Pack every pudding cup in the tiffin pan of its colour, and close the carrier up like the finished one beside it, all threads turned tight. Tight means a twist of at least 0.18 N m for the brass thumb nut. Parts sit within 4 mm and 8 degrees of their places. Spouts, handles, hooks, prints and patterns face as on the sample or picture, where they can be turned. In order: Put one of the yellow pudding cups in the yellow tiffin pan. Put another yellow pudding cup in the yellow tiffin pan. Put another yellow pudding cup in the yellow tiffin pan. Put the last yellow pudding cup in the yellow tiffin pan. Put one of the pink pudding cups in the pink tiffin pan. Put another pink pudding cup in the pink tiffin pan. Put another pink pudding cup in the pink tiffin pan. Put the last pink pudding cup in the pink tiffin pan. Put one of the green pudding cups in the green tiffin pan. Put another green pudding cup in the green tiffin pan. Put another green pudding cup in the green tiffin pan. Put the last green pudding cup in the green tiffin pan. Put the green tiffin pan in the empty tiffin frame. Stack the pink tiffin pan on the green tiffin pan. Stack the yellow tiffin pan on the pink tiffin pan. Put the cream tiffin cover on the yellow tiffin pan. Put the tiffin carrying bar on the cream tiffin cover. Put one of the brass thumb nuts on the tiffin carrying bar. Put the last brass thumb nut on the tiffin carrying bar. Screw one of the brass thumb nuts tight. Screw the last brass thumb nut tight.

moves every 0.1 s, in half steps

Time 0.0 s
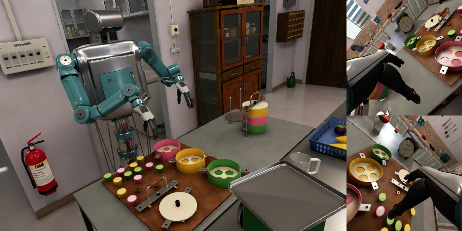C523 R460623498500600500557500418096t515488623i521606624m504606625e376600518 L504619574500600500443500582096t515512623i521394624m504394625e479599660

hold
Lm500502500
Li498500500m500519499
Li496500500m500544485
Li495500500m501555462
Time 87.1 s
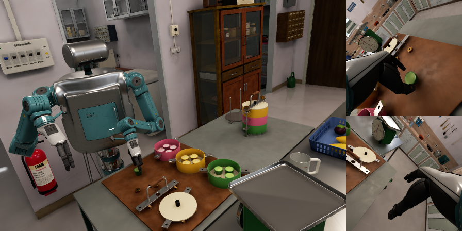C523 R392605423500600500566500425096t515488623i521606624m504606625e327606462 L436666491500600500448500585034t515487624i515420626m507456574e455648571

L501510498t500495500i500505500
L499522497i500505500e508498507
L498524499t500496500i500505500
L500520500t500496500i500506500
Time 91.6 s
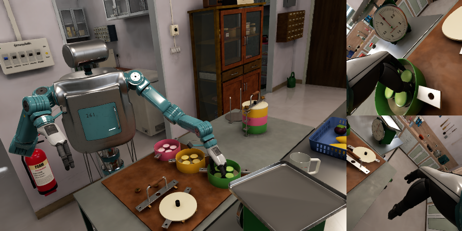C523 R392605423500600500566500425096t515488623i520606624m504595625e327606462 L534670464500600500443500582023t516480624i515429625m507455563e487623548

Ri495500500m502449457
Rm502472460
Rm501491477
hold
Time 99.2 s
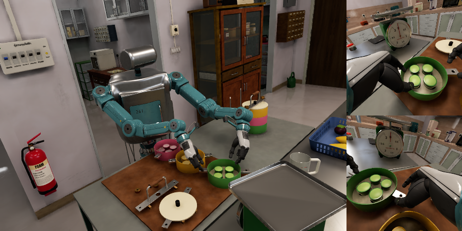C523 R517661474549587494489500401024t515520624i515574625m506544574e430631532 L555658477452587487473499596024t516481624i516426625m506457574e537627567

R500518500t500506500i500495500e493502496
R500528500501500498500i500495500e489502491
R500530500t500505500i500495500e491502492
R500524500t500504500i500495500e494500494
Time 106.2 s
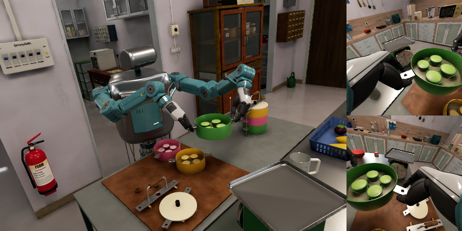C523 R508606464548587512525500403009t515530624i515563625m506545562e416591508 L556606476452587487475500597008t515468624i515435625m506456563e541595560

R533430539e521426519 L534430540
R537454544e522442522 L537454544
R533476539e517460519 L533478539
R524488530e508474514 L525490533
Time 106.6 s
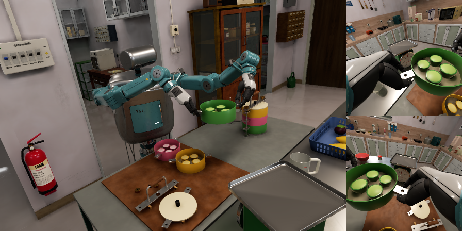C523 R515593472548587512525500403009t515530624i515563625m506545562e421578512 L563593485452587487475501597008t515468624i515435625m506456563e545588564

R513496517e505488507 L512498519
Re501496503 L504498505
hold
hold
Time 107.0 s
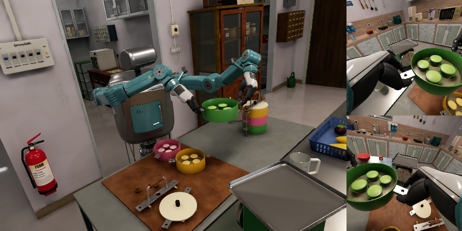C523 R517592475548587512525500403009t515530624i515563625m506545562e421577513 L566592487452587487475501597008t515468624i515435625m506456563e546588565

hold
hold
B499501503
B496503511
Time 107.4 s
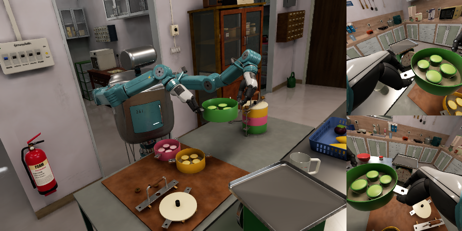C523 R518592475548587512525500403009t515530624i515563625m506545562e422577513 L566592488452587487474500597008t515468624i515435625m506456563e546588565

B492506523
B488509536
B484511548
B480513557
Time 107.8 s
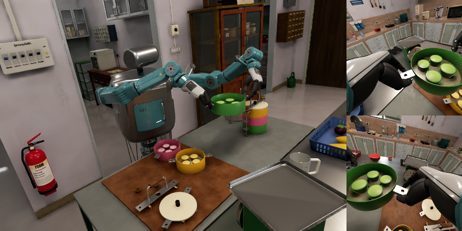C523 R533592491547587517535500406009t515530624i515563625m506545562e434577519 L580592508453587482465500594008t515468624i515435625m506456563e552588583

B477515564
B475516570
B474517574
R497498501 B473517575
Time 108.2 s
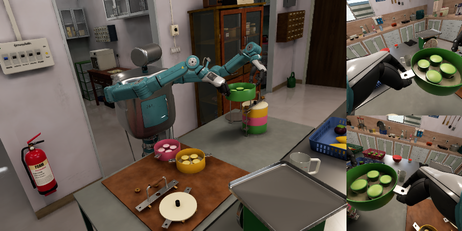C523 R559592528542587527554500416009t515530624i515563625m506545562e456577535 L601592555458587472446500584008t515468624i515435625m506456563e559588622

B473517575
B474516573
L497498501 B476515568
B479514561
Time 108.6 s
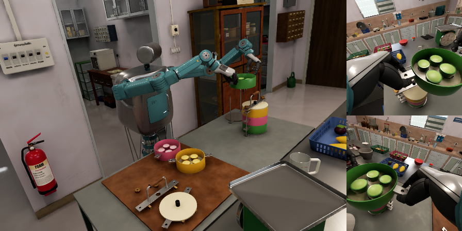C523 R576592568536587534570500428009t515530624i515563625m506545562e475577556 L612592602464586465430501572008t515468624i515435625m506456563e556589664

B482512553
B485510543
B489508532
B493505520
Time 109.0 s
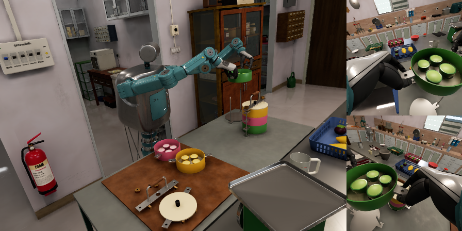C523 R583592599530587539580500440009t515530624i515563625m506545562e485577570 L613592639470586460420501560008t515468624i515435625m506456563e550589689

B498502508
hold
hold
Lt501482494m500499500
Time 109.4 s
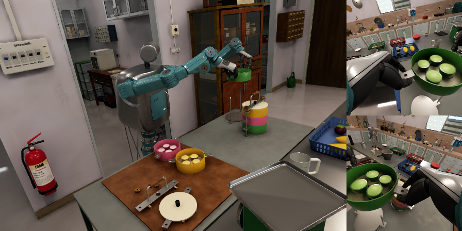C523 R584592603529587540581500441009t515530624i515563625m506545562e486577572 L613592644471587459419500558008t515468624i515435625m506456563e549589691

hold
hold
hold
R499520513e499502497 L498520515
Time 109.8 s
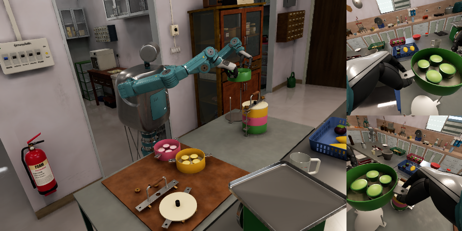C523 R584592604530587540581500441009t515530624i515563625m506545562e486577572 L613592644471587459419500558008t515468624i515435625m506455563e549589691

R497544530500498500500e498502492 L496544532500498500500
R498566545e499504495 L494566547
R497576549500498500500e503510502 L493578553500498500500
R496584555e507522511 L492584558500498500500
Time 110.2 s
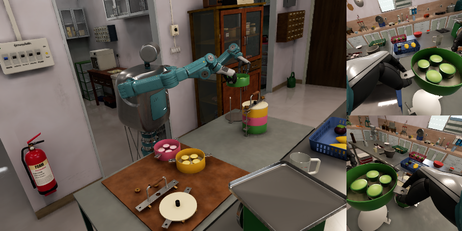C523 R583605612529587541582500443009t515530624i515563625m506545562e486578571 L612605653472587459418501557008t515468624i515435625m506455563e549604698

R494588554502498501500t505520493 L492588558502498501500
R496584539 L494582543
R497572521 L498572524
R498554508 L500554509
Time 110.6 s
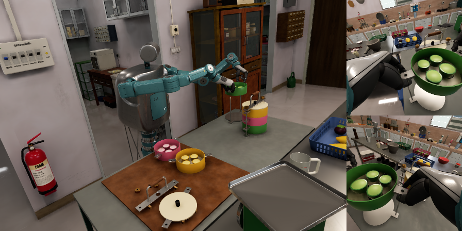C523 R583623621528586542582500443009t515530624i515563625m506545562e488586573 L611622662472587459417500556008t515468624i515435625m506455563e545618705

R499538502 L499538502
R500518500 L499518502
hold
R498498499 L500498500
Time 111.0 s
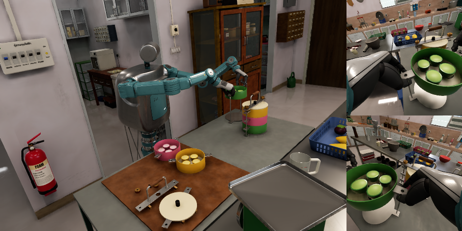C523 R583628621528586542582500443009t515530624i515563625m506545562e488589573 L611628662472587459417500556008t515468624i515435625m506455563e544621706

hold
hold
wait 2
R499496497
hold
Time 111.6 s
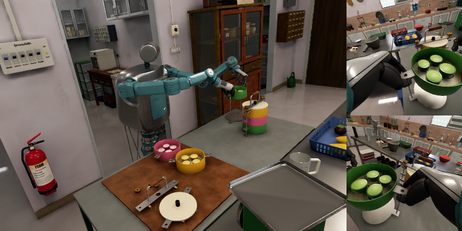C523 R583628621528586542582500443009t515530624i515563625m506545562e488589573 L611628662472587459417500556008t515468624i515435625m506455563e544621706

hold
hold
R500500500498500499500 L499500502498500499500
R500506500499500497500 L499502502
R500510500 L499506502499498497500
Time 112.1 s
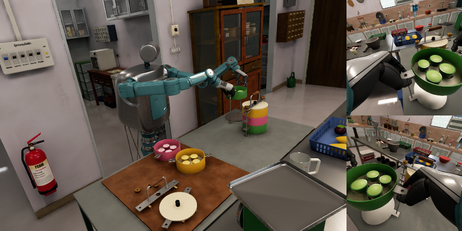C523 R583629621529586541583499444009t515530624i515563625m506545562e488590573 L611628662473587458417501556008t515468624i515435625m506455563e544621706

R498510499 L499508502
R498508499 L499510502
R498510499 L499510502
R501510498 L500510500
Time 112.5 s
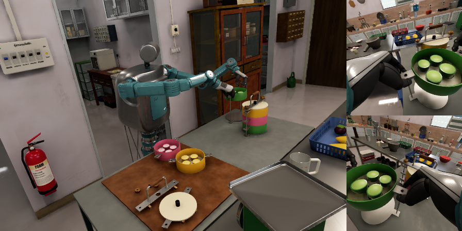C523 R583631621529586541583499444009t515530624i515563625m506545562e488591573 L611630662473587458417501556008t515468624i515435625m506455563e543623706

R501510498500500500500 L500510500
R498510499 L500510500
R498510499 L499508502
R498506499 L499506502
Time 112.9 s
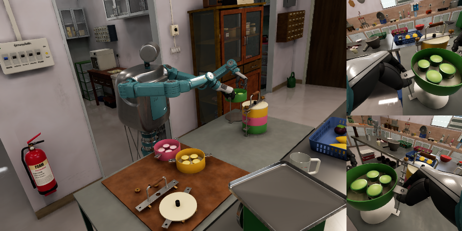C523 R583634621529586542583499444009t515530624i515563625m506545562e488593572 L611633662473587458417501556008t515468624i515435625m506455563e542625706

hold
hold
hold
R500514500 L500514500
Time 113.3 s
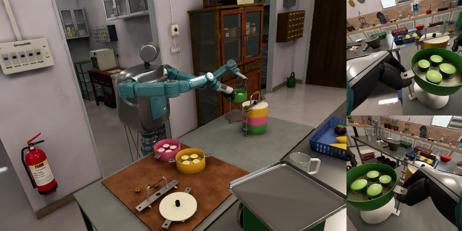C523 R583634621529586542583499444009t515530624i515563625m506545562e488593572 L611634662474587458417502556008t515468624i515435625m506455563e542625706

R500532500 L500532500
R500548500 L500548500
R498558499 L500556500
R498570499 L499568502
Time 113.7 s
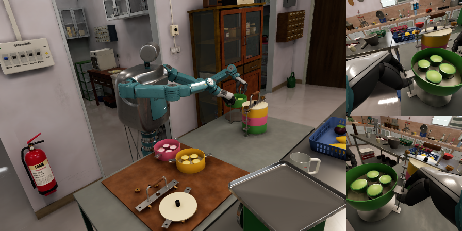C523 R583643621529586542583499444009t515530624i515563625m506545562e488598573 L611643662473587458417501556008t515468624i515435625m506455563e540629707

R500576500e497554510 L499576502
R500576500e495558513 L500576500
R498570499e495546513 L500572500
R498558499e495532513 L500558500
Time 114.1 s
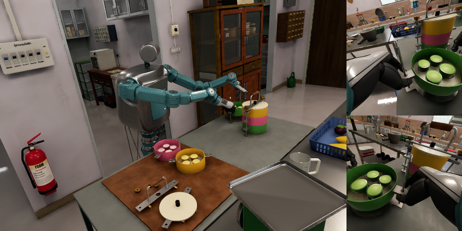C523 R583659621529586542583499444009t515530624i515563625m506545562e487609575 L611659662473587458417501556008t515468624i515435625m506455563e536635707

R498548499e498526512 L499548502
R500536500 L500534500
R500524500 L500524500
R498510499 L500512500
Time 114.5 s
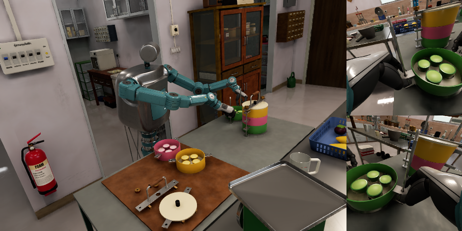C523 R583668621529586541583499444009t515530624i515563625m506545562e486614578 L611668662473587458417501556008t515468624i515435625m506455563e535637706

R498502499
hold
hold
Re496514502
Re490532506
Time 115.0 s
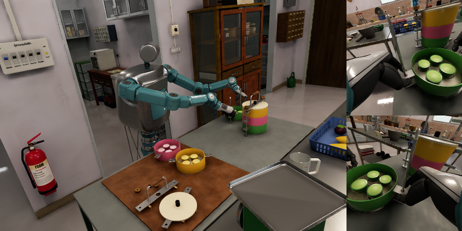C523 R583668621529586541583499444009t516530624i515563625m506545562e486615578 L611668662474587458417501556008t515468624i515435625m506455563e535637706

Re488542509
Re488542514
Rt503519493e487540518
Re487538523
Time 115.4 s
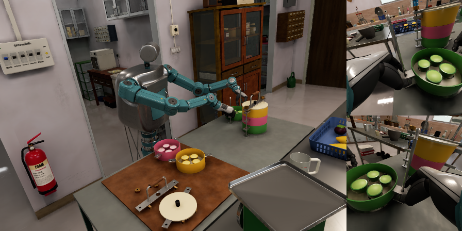C523 R583668621529586542583499444009t516530624i515563625m506545562e483624581 L611668662473587458417501556008t515468624i515435625m506455563e535637706

Re487538527
Re486534529
Re487530532
Re487528534
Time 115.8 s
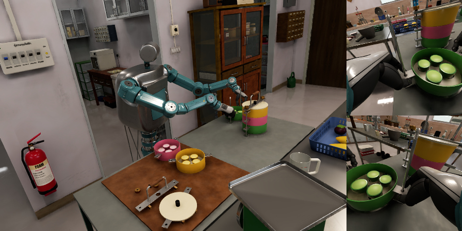C523 R583668621529586542583499444009t515530624i515563625m506545562e480631587 L611668662473587458417501556008t515468624i515435625m506455563e535637706

Re488526537
Re492518530
hold
hold
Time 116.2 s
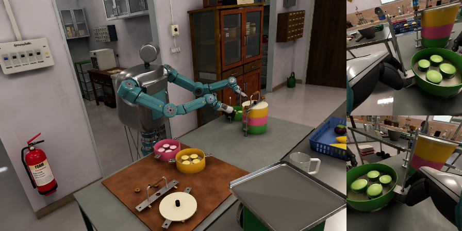C523 R583668621529586542583499444009t515530624i515563625m506545562e478634592 L611668662473587458417501556008t515468624i515435625m506455563e535637706

Rt503517495i503484494 L501498503t501485495i503516495
R499498497t501507498i501493498 Lt500493498i501507498
R499496497t500499500i500501500e502496485 L501494503t500501500i500499500
R498492496t500499500e502494480 L502490504
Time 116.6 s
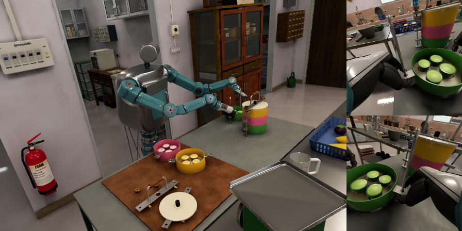C523 R583668620529586541583499444012t515529624i515565625m506545562e478634591 L611667663473587458417501556011t515470624i515434625m506455563e535637706

R495484493t500499500i500501500e500496479 L505484507t500502500i500499500
R492476491t500498500i500502500e500498477 L506478510t500502500i500498500
R489472487t500496500i500504500m500500501e500496468 L508472514t500505500i500496500
R490466485t500492500i500508500m500499505e502490464 L510466515t500508500i500493500m500501505
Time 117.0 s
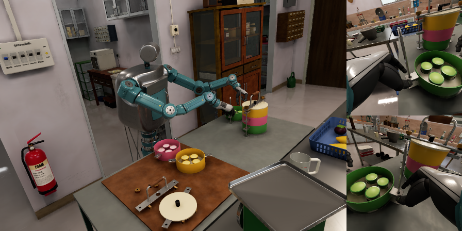C523 R581663618529586541583499444016t515526624i515568625m506545563e478634586 L613662665474587458417502556016t515473624i515430625m506455563e536635707

R494456490m500499506e507480467 L507456508t500508500i500495500m500502507
R498444496m500500506e513466468 L502442504m500502508
R500424500m500500506e520448465 L500420500m500500506
R498404499500498500500m500499505e524428458 L495398497m500500504
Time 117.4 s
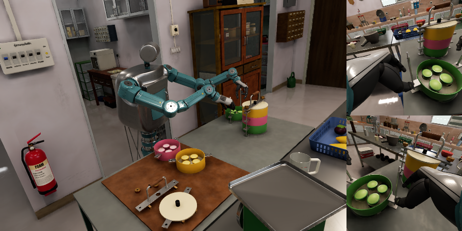C523 R580649617530586541583499444024t515520624i515574625m506544571e481627579 L613648666474587458417502556023t515480624i515426625m506457572e539630708

R488390489m500499504e519434458 L483386486
R474388476 L468388472
R451406456 L444410452m500500501
R431428440 L423436433499498502500
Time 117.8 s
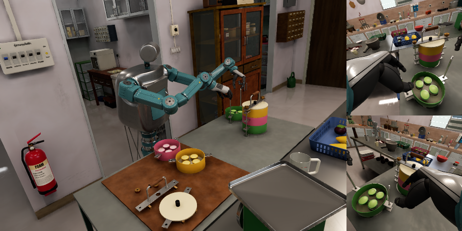C523 R573628611529586541583498444024t515520624i515574625m506543574e482617569 L604627658474587458417502555023t515480624i515426625m506457574e541626706

R415458426499498502500 L409466421
R409482421e442520412 L404488418
R407498417501498503500 L404498415e476540482
R407502417 L404500415501500503500e479532481
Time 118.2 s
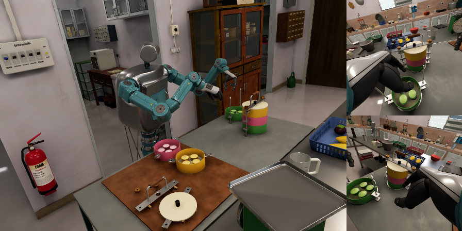C523 R554624594529586542584499445024t515520624i515574625m506543574e471620551 L584624641474587458416501554023t515480624i515426625m506457574e537635701

R407502417 L403500417e483522486
R405502416500498500500 L401500416499500502500e486518480
R405502416 L401502416
R407504417501498503500 L404500415e491512460
